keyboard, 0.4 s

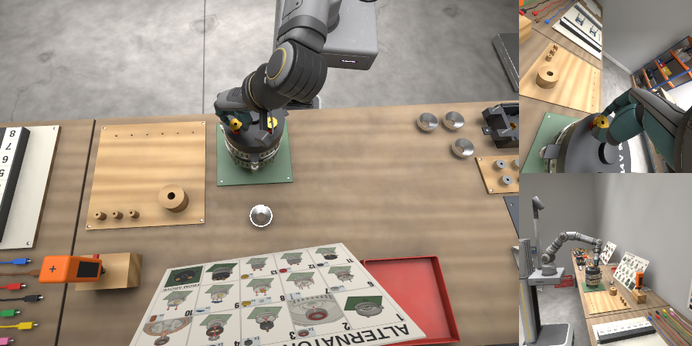R -44 482 281, 3 100 -2, -89 3 45, 11, tips 12 23 104, 13 56 105, 5 37 53. Base. Camera 674, 1 94 35, 100 -1 0

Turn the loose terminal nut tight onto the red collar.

> q15 thumb -2 -10 2 index -2 12 3
